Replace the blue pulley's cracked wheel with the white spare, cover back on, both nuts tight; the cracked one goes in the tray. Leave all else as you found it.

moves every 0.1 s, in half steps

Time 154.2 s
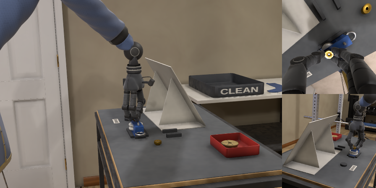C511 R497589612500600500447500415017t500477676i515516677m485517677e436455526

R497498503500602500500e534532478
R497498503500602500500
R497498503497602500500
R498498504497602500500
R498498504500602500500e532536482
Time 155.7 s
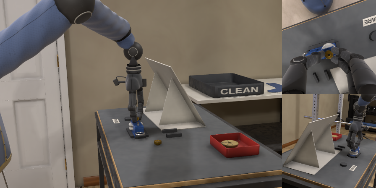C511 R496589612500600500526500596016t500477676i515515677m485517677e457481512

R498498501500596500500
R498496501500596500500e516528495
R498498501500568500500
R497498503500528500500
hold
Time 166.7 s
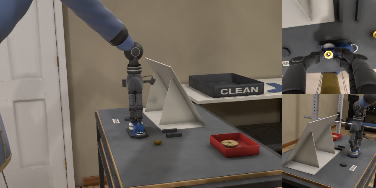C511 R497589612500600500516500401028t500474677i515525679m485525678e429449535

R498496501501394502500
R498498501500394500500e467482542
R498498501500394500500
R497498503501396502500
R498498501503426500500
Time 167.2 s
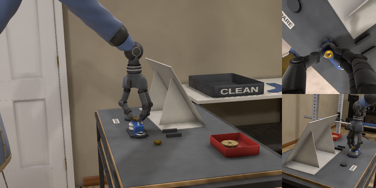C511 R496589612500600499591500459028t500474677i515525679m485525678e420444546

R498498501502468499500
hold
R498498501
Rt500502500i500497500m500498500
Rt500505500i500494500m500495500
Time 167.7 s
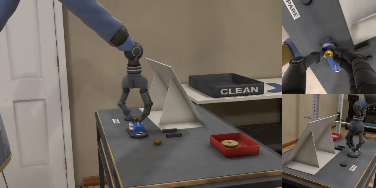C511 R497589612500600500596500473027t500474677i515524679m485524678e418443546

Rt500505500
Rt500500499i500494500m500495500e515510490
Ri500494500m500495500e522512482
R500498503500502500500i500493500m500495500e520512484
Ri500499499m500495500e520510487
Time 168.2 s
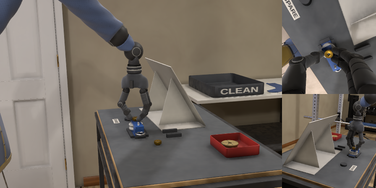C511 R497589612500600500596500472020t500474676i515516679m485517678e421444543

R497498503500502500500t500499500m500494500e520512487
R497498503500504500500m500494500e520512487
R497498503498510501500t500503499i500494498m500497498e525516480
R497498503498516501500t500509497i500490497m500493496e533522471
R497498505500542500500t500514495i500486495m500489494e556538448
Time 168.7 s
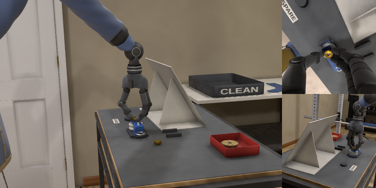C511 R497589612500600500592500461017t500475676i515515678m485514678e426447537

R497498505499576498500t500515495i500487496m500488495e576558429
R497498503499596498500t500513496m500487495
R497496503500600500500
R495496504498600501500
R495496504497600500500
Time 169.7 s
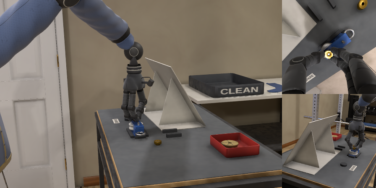C511 R497589612500600500438500421015t500476676i515514678m485515678e449468517

R498496504500600500500
R498496504500594500500e521528488
R498498504500588500500e510514500
R498498504499586498500
R497496503499592498500
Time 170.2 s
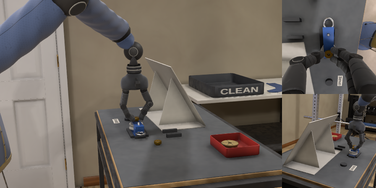C511 R497589612500600500400500496015t500476676i515514678m485514678e453474514

R498498504500596500500e522532492
R500498503500600500500
R498496501500600500500
R498496501498598501500e519530495
R498498501498592501500m500489495e510512502
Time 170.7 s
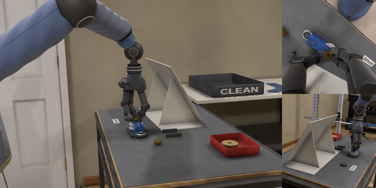C511 R497589612500600500437499578015t500476676i515514678m485514678e458482511

R498496504499576498500e489480512
R497496503499564498500e478466515
R497496503500558500500e489484509
R498496501500556500500e491486505
R500496500500556500500e494490505
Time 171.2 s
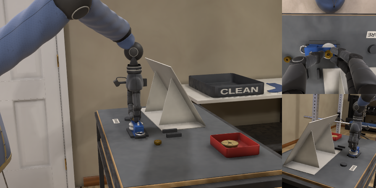C511 R497589612500600500492500600015t500476676i515513678m485515678e455477514

R498496501500556500500
R498496501500558500500t500510496i500491496m500492497
R498496501500558500500t500509497i500492497m500493498e504506499
R498496501499556498500e491486508
R497496503499556498500t500510497m500491497e497494505
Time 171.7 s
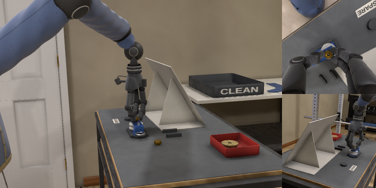C511 R497589612500600500544500590016t500476676i515513678m485516679e455476514

R497498503500558500500t500511496i500491496m500489496
R498498501500558500500t500513495i500490496m500487495e512518493
R498498501500556500500t500514495m500486494e503506500
R497496500499548498500m500485494
R497496500499526498500i500493497
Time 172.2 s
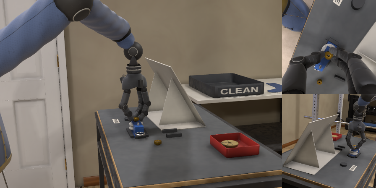C511 R496589613500600500581500559014t500477676i515509677m485517679e455478513

R500498500500508500500
hold
hold
Rt500508498i500497499m500490497
R499498498500496500500t500501500i500499500m500498500
R499498498500486500500t500499500i500501500m500501500
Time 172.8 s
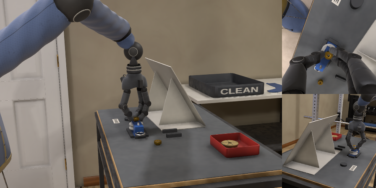C511 R496589613500600500580500560015t500476676i515510677m485518679e456478513

R500498500500470500500t500498500i500503500m500502500e495490507
R500498500500444500500t500496499i500504499m500503499
R498496501500420500500m500504499
R497498500500408500500t500497500i500502499e481474515
R498498501500406500500t500499500m500502500
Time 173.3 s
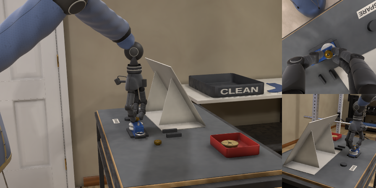C511 R497589612500600500528500596025t500471676i515516677m485522678e452473515

R497496503500406500500t500503500e478472518
R497496503500408500500t500505500
R498498501500408500500i500499500e478472518
R498498501500408500500
R497498503500408500500t500503500e479474519
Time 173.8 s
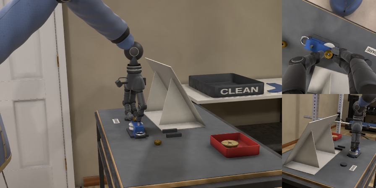C511 R496589612500600500444500583022t500474676i515516677m485523679e446465520

R498498501500414500500
R498498501500446500500t500504499i500498499
Ri500497499
hold
hold
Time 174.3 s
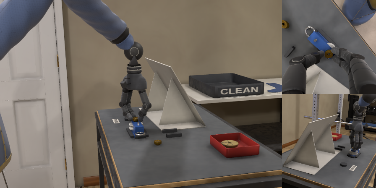C511 R497589612500600500420500561022t500475676i515516677m485523679e443461522

Rt500499500i500502501m500494499
hold
hold
R498498501500502500500m500495500
R498498501500504500500i500501500m500496500
R497498500500506500500t500499500m500496500
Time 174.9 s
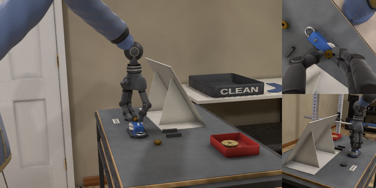C511 R497589612500600500421500562021t500474676i515518678m485516678e443461522

R497498500500510500500t500502500i500499500m500499500e503504497
R497498500500518500500t500506498i500495498m500497498e503506497
R498498501500524500500t500507498m500496498
R498498501500528500500i500495499m500494498
R498496501500540500500t500507498m500494498
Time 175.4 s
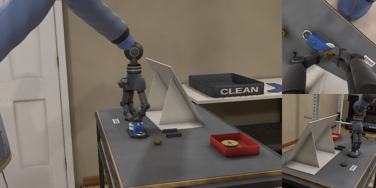C511 R497589612500600500434500575018t500475676i515516677m485516678e444463520

R498496501499554498500t500508498i500495499m500492497
R498498501499560498500t500509497i500495498m500490496e518520493
R498498504500560500500t500509497i500494497m500488495
R497498503500562500500t500510496i500493497m500487495
R498500501500562500500t500508497i500496498m500490496e518522493
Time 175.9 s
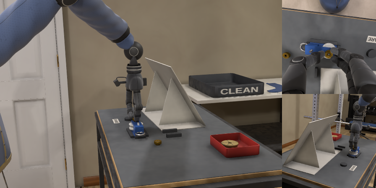C511 R496589612500600500482500598015t500477675i515513676m485516678e448468517

R498500501500560500500t500509497i500496499m500489496
R498498501499560498500t500511497i500496499m500487495
R500500500499560498500t500512496i500495499m500484494
R500500500498558501500i500496499e517522496
R500502500500544500500t500512496m500481493
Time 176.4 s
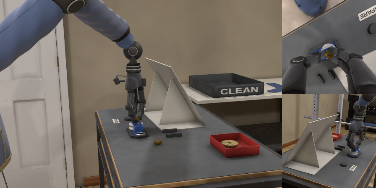C511 R496588612500600500537500593013t500478675i515510676m485517678e452473514

R500502500500530500500
R500502500500522500500
R500504500499520498500
R500504500499520498500
R500504500500520500500
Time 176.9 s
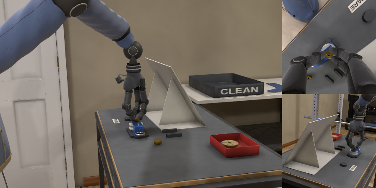C511 R496588612500600500557500582011t500479675i515509675m485517678e454475513

R498498501500498500500t500507498i500501500m500485494
Rt500503500i500504502m500488496
Rt500499501i500506502m500491497
hold
Ri500503501m500493498
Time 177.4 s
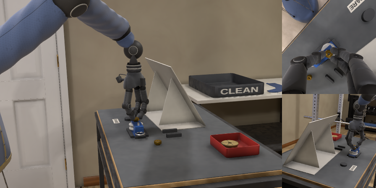C511 R497588612500600500557500582014t500478676i515514677m485515678e454475513

R498498501i500499500m500494498
hold
Rt500502499i500497499m500494498
hold
R498498501500500500500
Rt500502500
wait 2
Rt500502499m500497499
R497500503i500501501m500499500
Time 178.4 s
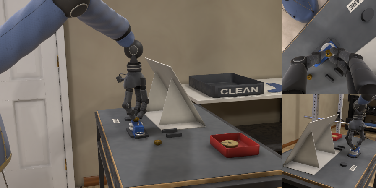C511 R497587612500600500557500582011t500479676i515512677m485513677e454475513

R496504501500498500500t500498500i500506501m500505500
R496504501500496500500t500494501i500513501m500512501
R496504501t500493501i500514501m500513501
R497502503500496500500t500493501m500513501
R498498501500492500500t500497500m500506500
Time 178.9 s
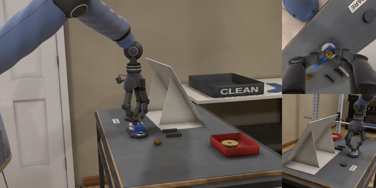C511 R496588612500600501555499584032t500472676i515526678m485527678e454475513

R497498500500476500500t500499500m500502500
R497500500500452500500
R498502501500432500500e487482513
R497502503500418500500
R497502503499418498500
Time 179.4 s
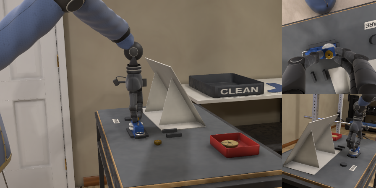C511 R496589612500600500501500600033t500471676i515527678m485527678e451471515

R498502501500430500500e487482513
R498500501500454500500
R498498501500480500500
hold
hold
hold
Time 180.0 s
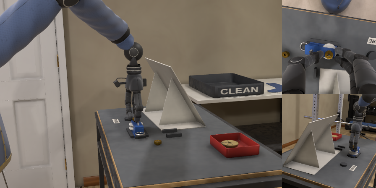C511 R496589612500600500473500596033t500472676i515527678m485527678e449468517

Rt500504501i500495500m500495500
hold
Rt500504500i500495500m500495500
R498498504t500506500i500495500m500495500
Rt500506500i500495500m500495500
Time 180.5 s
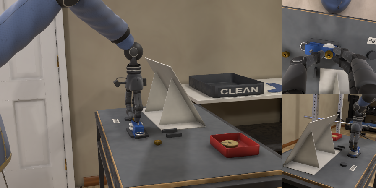C511 R496589612500600500473500596023t500476677i515521678m485521678e449468517

R498496501t500501500i500495500m500495500
R498498501500502500500t500500499i500495500m500495500
R498498504i500495500m500500499
R498496504500502500500i500495500
R498496501502504499500t500505498i500498499m500497499
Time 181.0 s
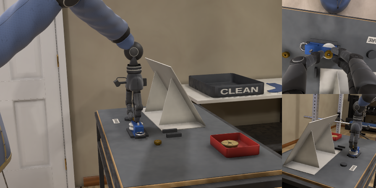C511 R497589612500600500475500597020t500474677i515515679m485519678e449468517

R498496501502512499500t500512496i500495497m500492498
R498496501500520500500t500513496i500494497m500491498
R500496503498526501500t500510497m500493498
R498496504499534498500t500511496i500493497m500492497
R497498503499546498500t500512496i500491497m500490497e510514497
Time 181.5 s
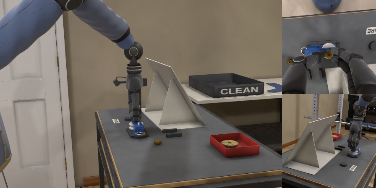C511 R497589612501600500499500600016t500477676i515514677m485518678e450470515

R498498501500558500500t500513495m500489496
R498498501500562500500t500514495i500492497m500487495
R498498501500564500500t500516494m500484494e516522495
R498498501500564500500t500516494m500481493
R498498501500564500500m500479492
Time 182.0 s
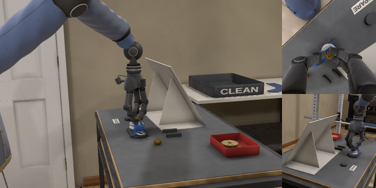C511 R496589612500600501555499584013t500480676i515510676m485521679e454475513

R500498500500562500500
R500498500498560501500e512518498
R499500498498546501500i500498499m500477491
R499498498499530498500i500501501m500476491
R500498497499524498500
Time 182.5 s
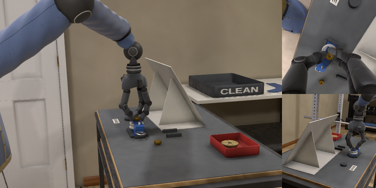C511 R496589612501600500584499554010t500481675i515506675m485522679e456479512

R498498501500500500500
hold
Ri500504501m500476490
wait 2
Rt500512495m500477491
Rt500506498i500502501m500489497
Rt500499500i500501500m500500501
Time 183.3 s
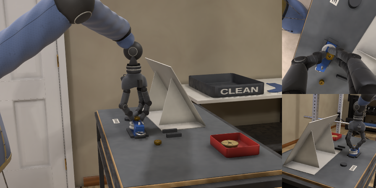C511 R496589613500600501583499556011t500481675i515506675m485523679e457480512

Rt500498500i500502500m500501500
Rt500497500i500503500m500502499
Rt500496500i500505500m500503499
Rt500492500i500517502m500506499
Rt500494501i500523503m500505499
